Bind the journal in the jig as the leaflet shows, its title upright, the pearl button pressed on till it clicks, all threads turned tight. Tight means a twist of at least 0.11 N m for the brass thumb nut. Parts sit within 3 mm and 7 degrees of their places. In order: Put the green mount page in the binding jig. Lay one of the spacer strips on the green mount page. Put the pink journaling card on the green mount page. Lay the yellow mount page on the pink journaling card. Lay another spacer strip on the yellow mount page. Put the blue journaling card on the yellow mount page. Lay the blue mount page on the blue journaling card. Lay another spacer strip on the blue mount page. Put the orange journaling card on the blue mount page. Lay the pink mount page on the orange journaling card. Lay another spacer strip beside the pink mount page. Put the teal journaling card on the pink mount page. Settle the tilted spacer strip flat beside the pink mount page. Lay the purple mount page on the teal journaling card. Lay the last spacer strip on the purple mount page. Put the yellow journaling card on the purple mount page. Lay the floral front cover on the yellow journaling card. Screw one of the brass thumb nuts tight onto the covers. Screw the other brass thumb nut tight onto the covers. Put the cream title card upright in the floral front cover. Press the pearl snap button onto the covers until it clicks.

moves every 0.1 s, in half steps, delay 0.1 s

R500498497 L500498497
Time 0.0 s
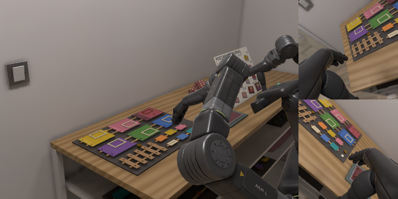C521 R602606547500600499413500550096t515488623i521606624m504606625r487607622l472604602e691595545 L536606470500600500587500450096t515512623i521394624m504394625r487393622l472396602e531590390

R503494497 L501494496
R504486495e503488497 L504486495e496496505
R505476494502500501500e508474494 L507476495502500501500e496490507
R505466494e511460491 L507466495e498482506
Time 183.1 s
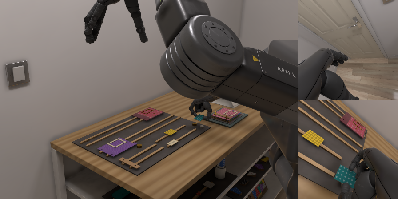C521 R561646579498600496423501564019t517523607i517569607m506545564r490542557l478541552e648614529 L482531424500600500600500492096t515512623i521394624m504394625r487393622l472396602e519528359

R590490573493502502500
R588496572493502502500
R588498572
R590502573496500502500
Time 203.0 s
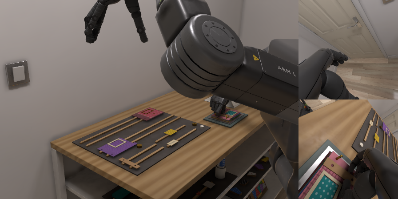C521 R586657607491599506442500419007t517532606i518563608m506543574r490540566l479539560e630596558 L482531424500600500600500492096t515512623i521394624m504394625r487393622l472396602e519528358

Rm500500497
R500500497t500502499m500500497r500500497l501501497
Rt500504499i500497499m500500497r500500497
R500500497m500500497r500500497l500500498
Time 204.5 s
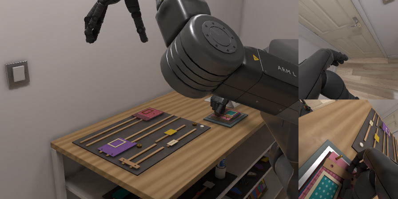C521 R586657607491599506442500419007t517532606i518562608m506544565r490542558l478541552e631596558 L482531424500600500600500492096t515512623i521394624m504394625r487393622l472396602e519528358

Rm500500502r500500501
Rr500499502l501499502
R500496497t500502499m500500502
hold
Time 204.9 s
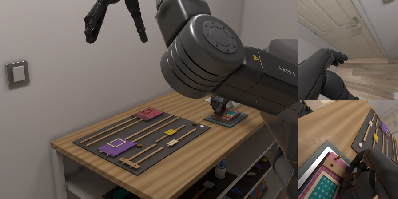C521 R586656607491599506442500419007t518531607i518562608m506544567r490541559l479540554e631595558 L482531424500600500600500492096t515512623i521394624m504394625r487393622l472396602e519528358

hold
R500494497
R498492499
R498490499
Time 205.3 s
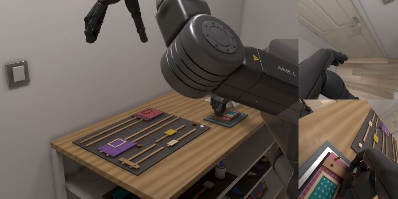C521 R586656607491599506442500419007t518531607i518562608m506544568r490541560l479540554e631595558 L482531424500600500600500492096t515512623i521394624m504394625r487393622l472396602e519528358

R498488499
hold
hold
R500498497
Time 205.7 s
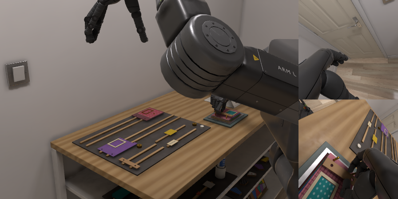C521 R586655607491599506442500419007t518531607i518562608m506544568r490541560l479540554e631595558 L482531424500600500600500492096t515512623i521394624m504394625r487393622l472396602e519528358

hold
R500496497
R500490497
R498482499
R498476499
R497476497
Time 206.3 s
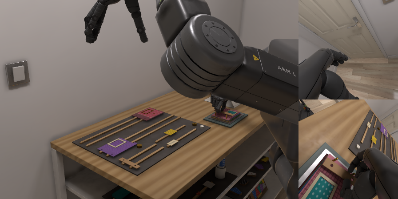C521 R586651607491599506442500419007t518531607i518562608m506544568r490541560l479540554e632594558 L482531424500600500600500492096t515512623i521394624m504394625r487393622l472396602e519528358

R498484496
R500492497
hold
hold
R491498492497506495500
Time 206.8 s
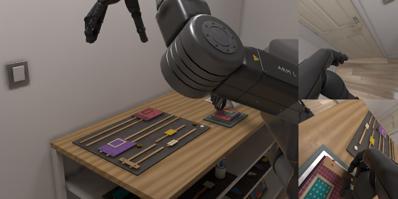C521 R586650607491599506442500419007t518531607i518562608m506544568r490541560l479540554e633594558 L482531424500600500600500492096t515512623i521394624m504394625r487393622l472396602e519528358

R485498484495510490500
R482502481497508492500
R485506484498506496500
R491506489498502499500
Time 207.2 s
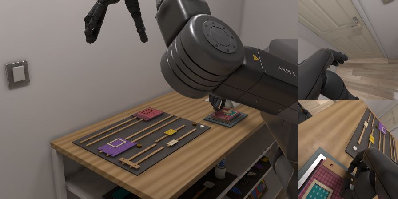C521 R583651604497600504438501422007t518531607i518562608m506544568r490541560l479540554e633595557 L482531424500600500600500492096t515512623i521394624m504394625r487393622l472396602e519528358

hold
R498500499
R498498499
hold
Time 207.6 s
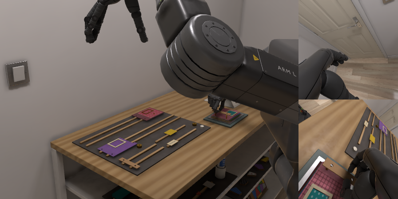C521 R583652604497600503437501422007t518531607i518562608m506544568r490541560l479540554e632595557 L482531424500600500600500492096t515512623i521394624m504394625r487393622l472396602e519528358

hold
R500500497498500499500
R500502497
R498504499
